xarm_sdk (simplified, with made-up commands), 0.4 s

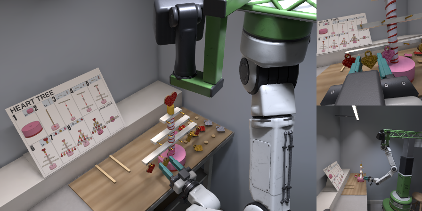R 646 -5 107, 95 -24 18, -24 -97 0, 43. Base. Camera 169 640 962, 50 -64 -58, -81 -59 -4
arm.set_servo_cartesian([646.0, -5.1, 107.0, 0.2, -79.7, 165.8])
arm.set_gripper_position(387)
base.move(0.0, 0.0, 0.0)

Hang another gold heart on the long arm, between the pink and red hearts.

arm.set_servo_cartesian([656.7, -5.7, 106.7, 0.2, -80.1, 165.8])
arm.set_gripper_position(334)
